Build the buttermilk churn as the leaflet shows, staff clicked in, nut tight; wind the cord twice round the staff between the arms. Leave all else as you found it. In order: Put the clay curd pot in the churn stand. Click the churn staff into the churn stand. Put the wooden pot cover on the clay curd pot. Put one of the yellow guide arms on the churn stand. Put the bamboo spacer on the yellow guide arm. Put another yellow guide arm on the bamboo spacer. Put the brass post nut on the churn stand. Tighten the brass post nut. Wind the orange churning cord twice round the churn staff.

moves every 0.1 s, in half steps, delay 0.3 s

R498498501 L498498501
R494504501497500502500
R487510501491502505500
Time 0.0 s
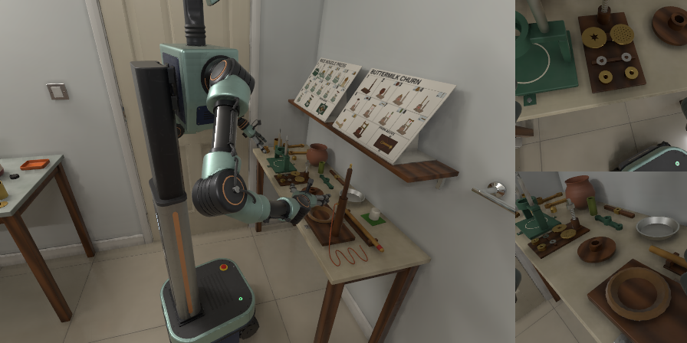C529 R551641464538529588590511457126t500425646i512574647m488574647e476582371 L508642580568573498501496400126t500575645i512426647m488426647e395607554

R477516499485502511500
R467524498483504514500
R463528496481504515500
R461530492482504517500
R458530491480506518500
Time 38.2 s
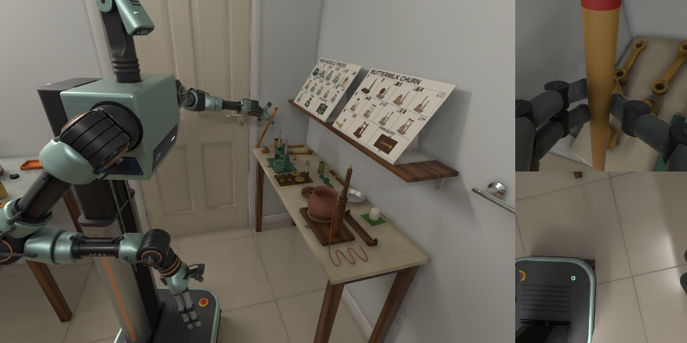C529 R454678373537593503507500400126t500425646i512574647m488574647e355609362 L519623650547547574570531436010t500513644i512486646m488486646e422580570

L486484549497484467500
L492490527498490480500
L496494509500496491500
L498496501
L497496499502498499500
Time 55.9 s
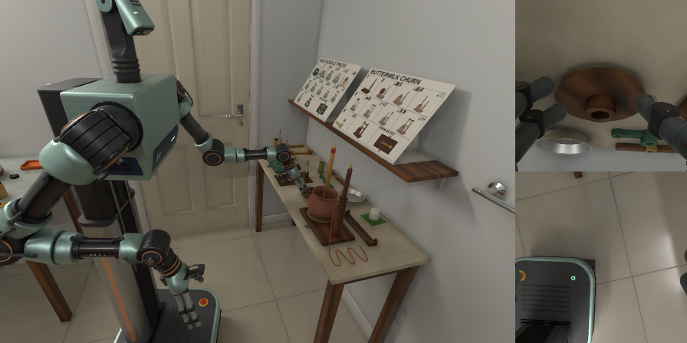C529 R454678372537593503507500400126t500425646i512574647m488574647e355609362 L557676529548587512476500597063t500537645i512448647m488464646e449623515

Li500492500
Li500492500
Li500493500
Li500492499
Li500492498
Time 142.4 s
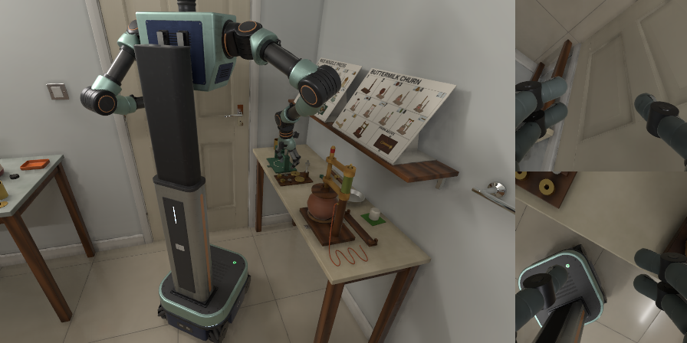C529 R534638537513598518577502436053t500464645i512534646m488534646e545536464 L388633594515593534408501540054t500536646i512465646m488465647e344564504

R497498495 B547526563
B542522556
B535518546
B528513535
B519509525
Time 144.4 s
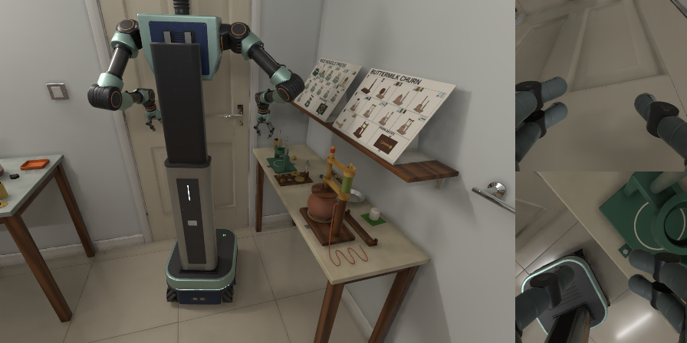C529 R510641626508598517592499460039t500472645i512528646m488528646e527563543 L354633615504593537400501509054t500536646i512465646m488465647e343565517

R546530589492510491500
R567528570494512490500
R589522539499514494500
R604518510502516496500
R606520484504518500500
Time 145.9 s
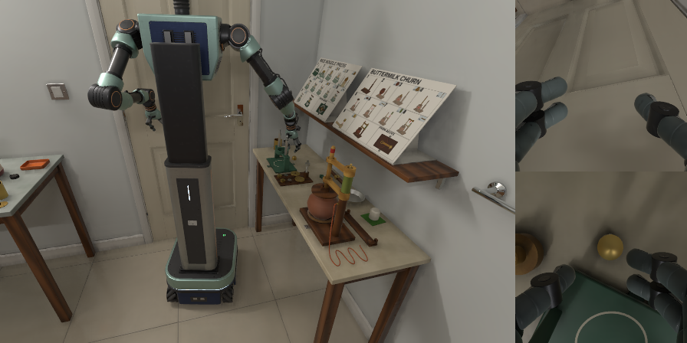C529 R559672639517597516570500428041t500470645i512528647m488529647e526571567 L354633616504593537400501509054t500536646i512465646m488465647e343565517

hold
R500504500
R503512501
R506522503
R507530505
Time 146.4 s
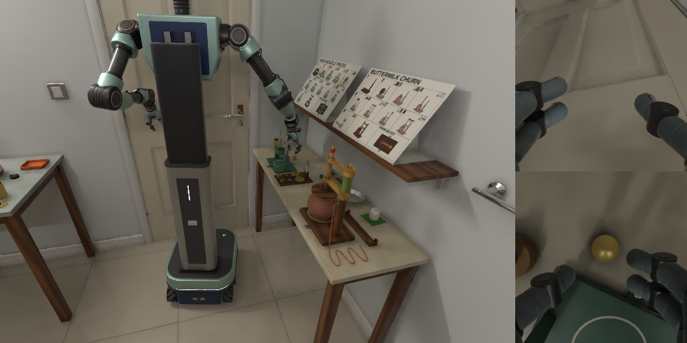C529 R560673638518597517569500428041t500470645i512528647m488529647e525572567 L354633616504593537400501509054t500536646i512465646m488465647e343565517

R507536505
R507534505
R505530504
R504524502
R501518502
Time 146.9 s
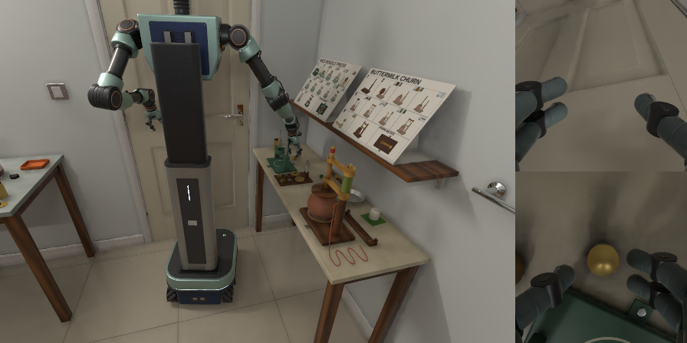C529 R562681639517597516569500428041t500470645i512528647m488529647e521575575 L354633616504593537400501509054t500536646i512465646m488465647e343565517

R501510502
hold
hold
R499498498
hold
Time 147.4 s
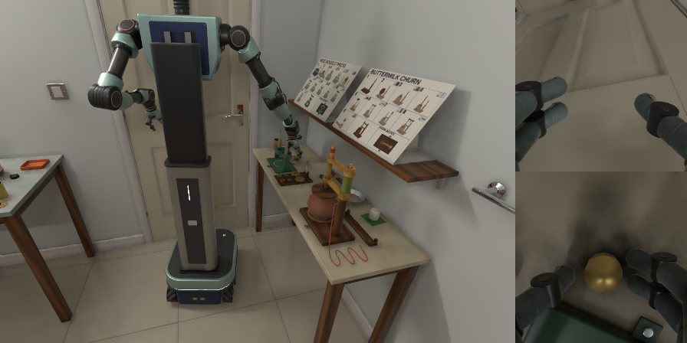C529 R563686640518597517569500428041t500470645i512528647m488529647e519576582 L354633616504593537400501509054t500536646i512465646m488465647e343565517

Rt500504500i500495500m500495500
Rt500512500i500488500m500488500
Rt500512500m500488500
Rt500508498i500493498m500493498
Rt500518492i500485494m500486494
Rt500527486i500478490m500479491
hold
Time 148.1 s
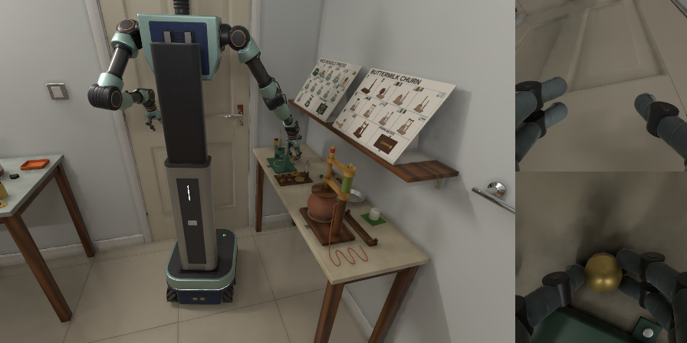C529 R563686640518597516569500428023t500479646i512519647m488520647e519576581 L354633616504593537400501509054t500536646i512465646m488465647e343565517

Rt500526487i500478491m500479492
hold
hold
R498488501500498500500
R497476502499498498500
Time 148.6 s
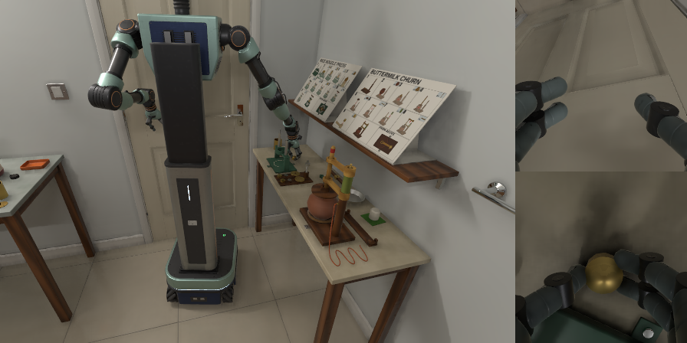C529 R563686640518597516569500428019t500482644i512518646m488518646e519576582 L354633616504593537400501509054t500536646i512465646m488465647e343565517

R493454508495496496500
R486436515492496493500
R476420523491494492500t500529485i500476490m500476490
R467412528490494490500t500530484i500475489m500475489
R459410530489496493500
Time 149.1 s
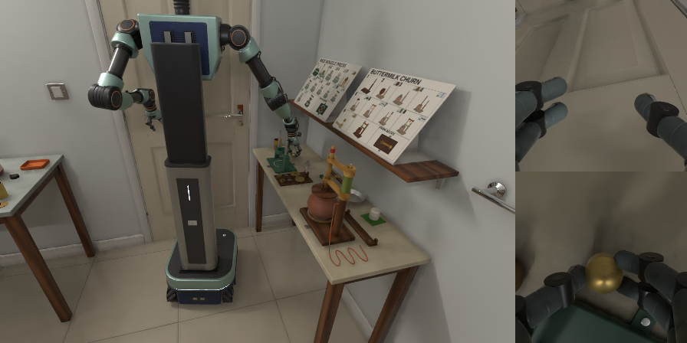C529 R561678642520597514571496429019t500482644i512518646m488518646e521575576 L354633616504593537400501509054t500536646i512465646m488465647e343565517

R452412529491500496500
R451412530493504499500
R448414530494506501500
R444416532495508503500
R445416533497510502500
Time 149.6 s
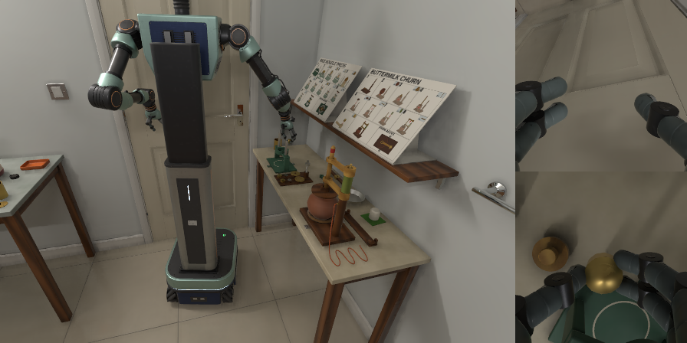C529 R551654650525597506571486431019t500482644i512518646m488518646e525573572 L354633616504593537400501509054t500536646i512465646m488465647e343565517

R445416536498512504500
R446420538499510507500
R447428541501506511500
R452436541502502512500
R466452533504500511500
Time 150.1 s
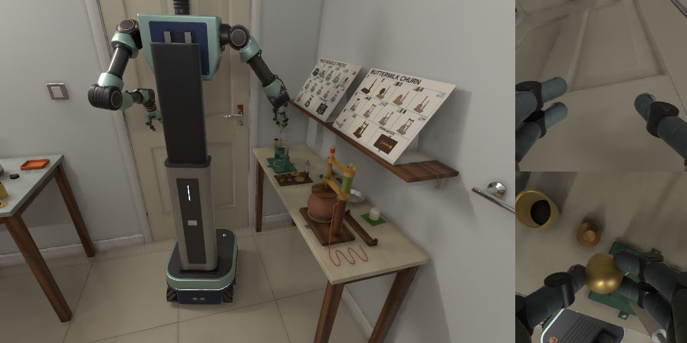C529 R537633659522597502566486426019t500482644i512518646m488518646e524573578 L354633616504593537400501509054t500536646i512465646m488465647e343565517

R478470522503498510500
R491486508
hold
hold
B499500500
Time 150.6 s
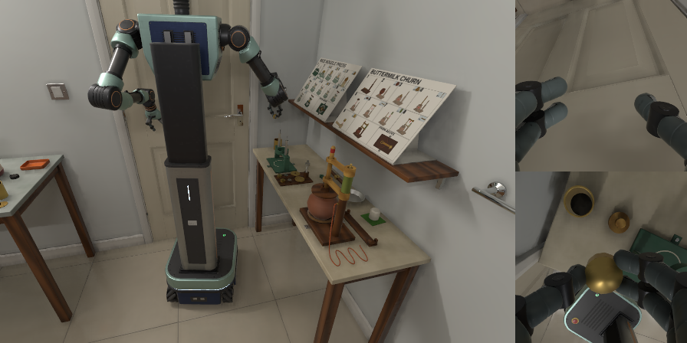C529 R529622666514599504566493425019t500482644i512518646m488518646e523573585 L354633616504593537400501509054t500536646i512465646m488465647e343565517

B495499496
B488499488
B479498479
B469497471
R499494489 B461496463
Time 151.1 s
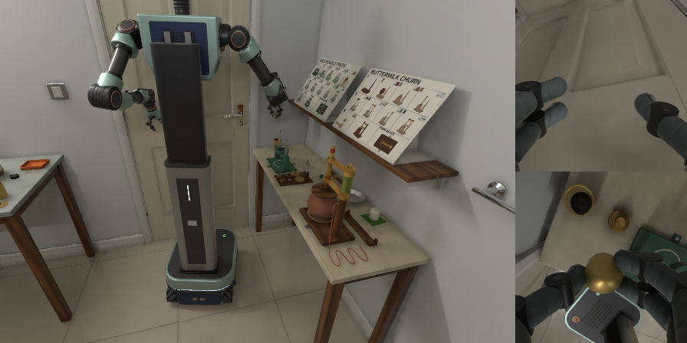C529 R530623663514599503565493424019t500482644i512518646m488518646e523573581 L355634616505593537401501510054t500536646i512465646m488465647e342565516

B453496455
B448496449
B442496444
B437496439
B433497435
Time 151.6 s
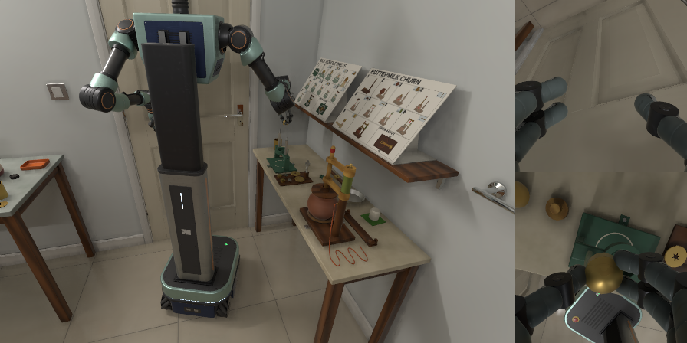C529 R546622623514599502554494416019t500482644i512518646m488518646e527573544 L366633601510593536403500525054t500536646i512465646m488465647e338564505

B431497433
B429496431
B427496430
B430496432
B433496435
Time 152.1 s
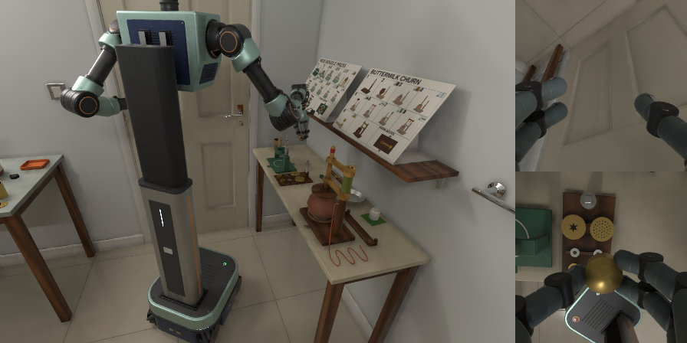C529 R558623554514599498532493405019t500482644i512518646m488518646e521573482 L378633576518593532412501547054t500536646i512465646m488465647e328564489

B435496437
B440496442
B445497446
B452497453
B459497460
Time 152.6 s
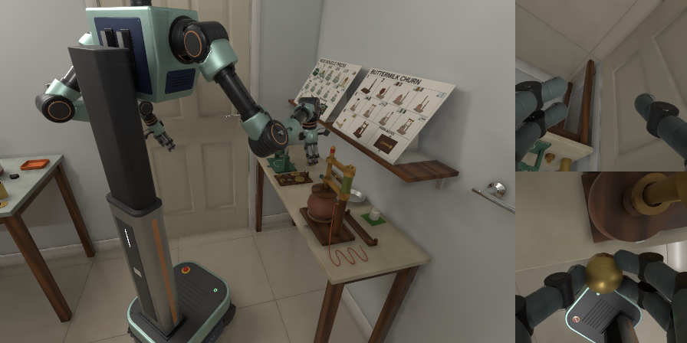C529 R554622485514599495509494401019t500482644i512518646m488518646e500573424 L384633549525593527425501567054t500536646i512465646m488465647e315565477

B467497468
B476497476
B484498484
hold
hold
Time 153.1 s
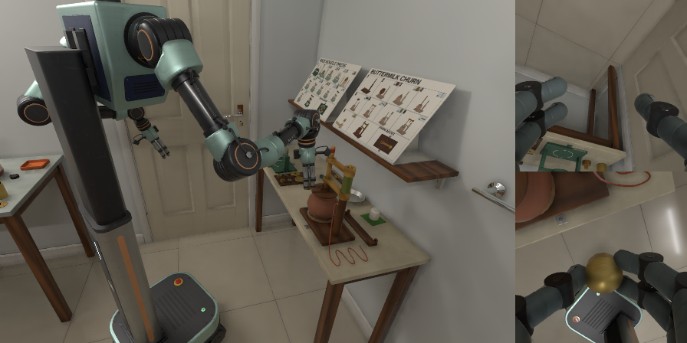C529 R543622446513599493495494400019t500482644i512518646m488518646e482573393 L384633533529593524435500576054t500536646i512465646m488465647e306565471

hold
hold
hold
hold
R508486498502494499500
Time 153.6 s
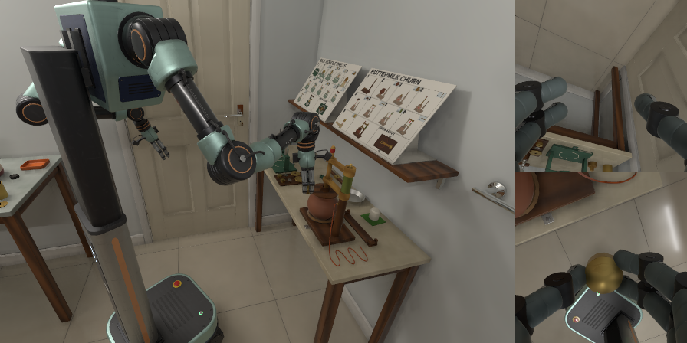C529 R543623444513599493494493400019t500482644i512518646m488518646e481573391 L385634533529593523436501577054t500536646i512465646m488465647e306565471

R523472501503486498500
R546452504505474497500
R566436506506466494500
R576426505506460494500
R578422504508458493500
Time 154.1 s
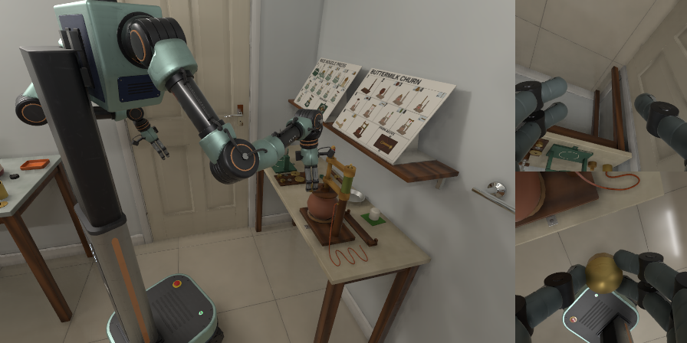C529 R548617444514599496504496400019t500482644i512518646m488518646e485570390 L384633532529593523436501577054t500536646i512465646m488465647e306565471

R576424505507458492500
R572428505506460490500
R550446504504472491500
R533462502503482494500
R514480501501490497500
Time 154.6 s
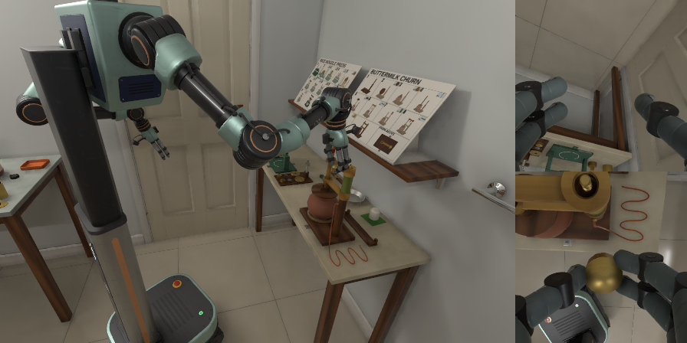C529 R569598446520598509540500408019t500482644i512518646m488518646e497559392 L384633532529593523436501577054t500536646i512465646m488465647e306565471

hold
hold
hold
hold
R496496500
R494496501
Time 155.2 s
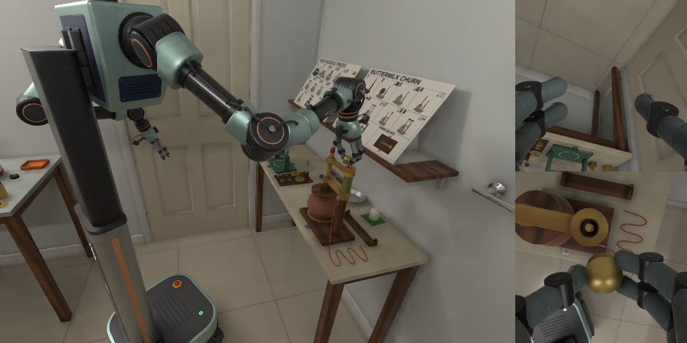C529 R574594446521597512548500412019t500482644i512518646m488518646e500557394 L384633532529593523436501577054t500536646i512465646m488465647e306565471

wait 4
R498498501
R499498503
R503498505
R504498507
R504498507498500501500
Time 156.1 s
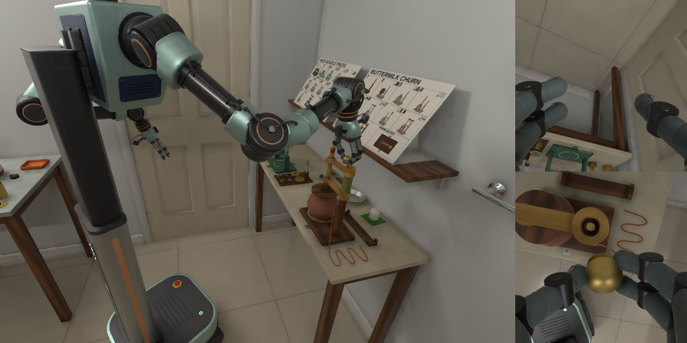C529 R574594446521597511548500412019t500482644i512518646m488518646e500557394 L384633532529593523436501577054t500536646i512465646m488465647e306565471

R504500507
R505500509
R504498507
R504498507498500501500
R504498507
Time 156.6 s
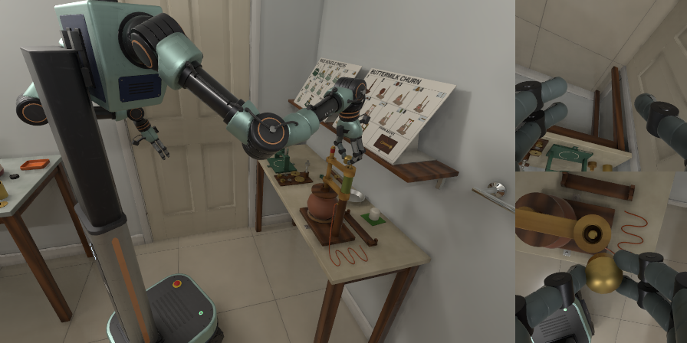C529 R576595448520597511548500412019t500482644i512518646m488518646e501558399 L384633532529593523436501577054t500536646i512465646m488465647e306565471

R504500507
R504500507
R505498509498500501500
R504498507
R504500507
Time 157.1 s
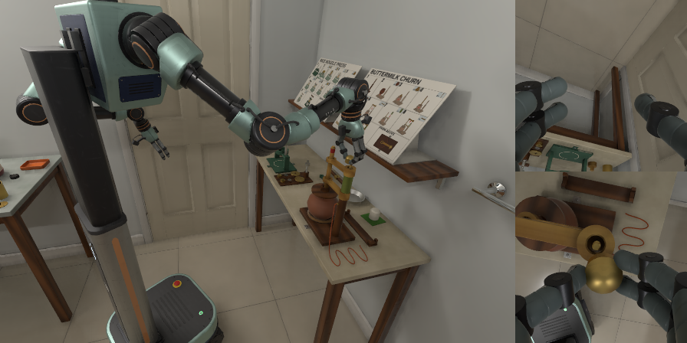C529 R578595450520598510548499412019t500482644i512518646m488518646e501558403 L385633532529593523436501577054t500536646i512465646m488465647e306565471

R504500507
R504500507497500499500
R504500507
R503500505
R502504503
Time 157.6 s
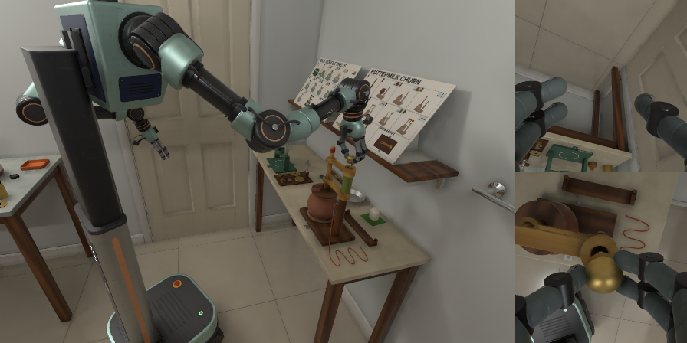C529 R580596452519598509548499412019t500482644i512518646m488518646e502558408 L384633532529593523436501577054t500536646i512465646m488465647e306564471

R498506501500500500500
R497506499
R497508499m500474488
R497508499
R497508499
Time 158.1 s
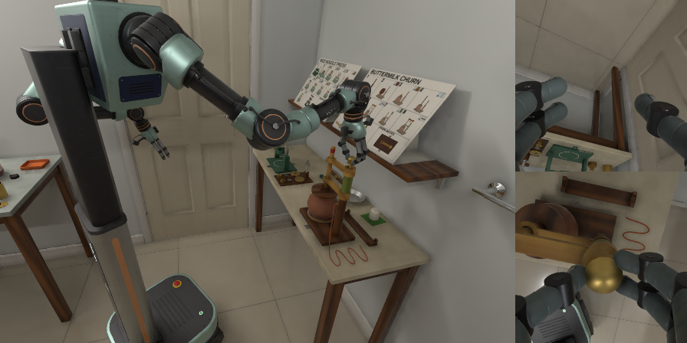C529 R581598453519598508548498412019t500482644i512518646m488518646e502558410 L384633532529593523436501577054t500536646i512465646m488465647e306564471

R497506499
R497506499
R496506500
R496504500
R497496499
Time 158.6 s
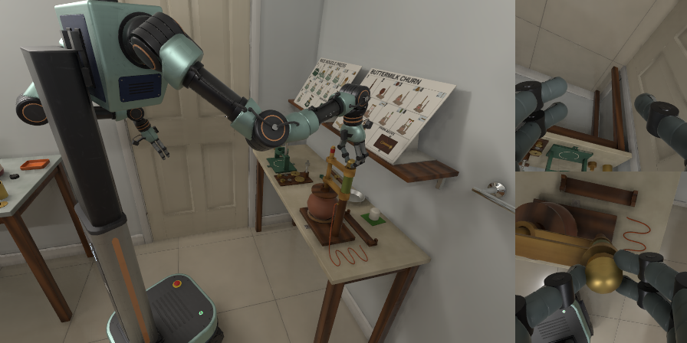C529 R581601453519598508548498412019t500482644i512518646m488518646e502559410 L384633532529593523436501577054t500536646i512465646m488465647e306564471

hold
hold
hold
hold
hold
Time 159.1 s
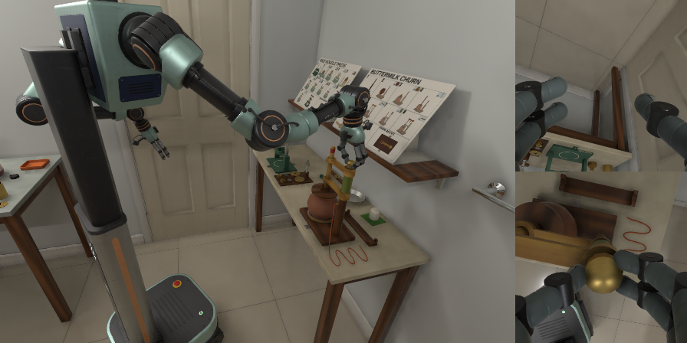C529 R581601453519598508548498412019t500482644i512518646m488518646e502559410 L384633532529593523436501577054t500536646i512465646m488465647e306565471

Rt500524489i500480492m500479491
Rt500510497i500492498m500492498
Rt500499500i500501500m500501500
Rt500498500i500502500m500502500
Rt500497500i500503500m500503500
Rt500497500i500503500m500503500
Rt500492500i500508500m500508500
Rt500494500
hold
Rt500498500
R497498499501500502500
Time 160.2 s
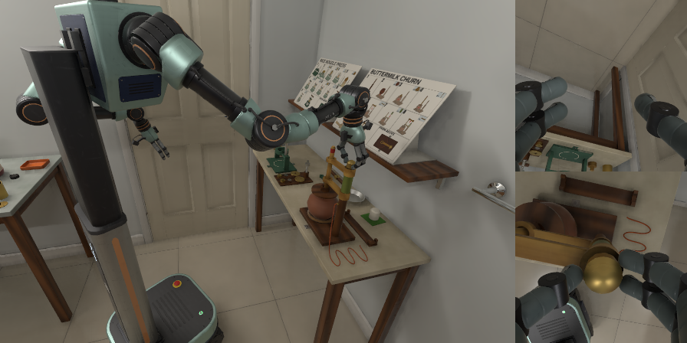C529 R581601453519598508548498412034t500474645i512525646m488525646e502559410 L384633532529593523436501577054t500536646i512465646m488465647e306564471

R497498499497502511500
R500498500492506518500
R502496503490506524500
R501496502489506525500
R498496501493504516500
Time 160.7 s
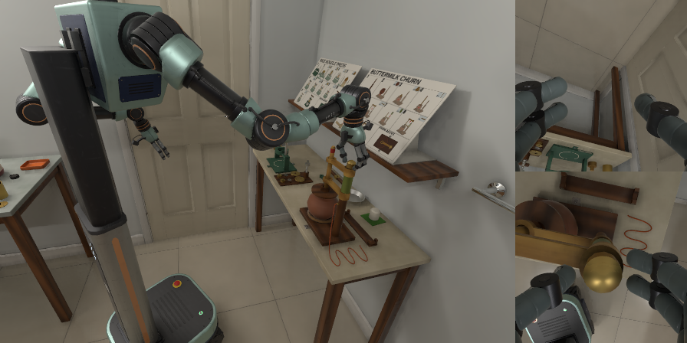C529 R581601453514599506547499412041t500471645i512528646m488528646e504557415 L384633532529593523436501577054t500536646i512465646m488465647e306565471

R496496500
hold
R496496498500500500500
hold
hold
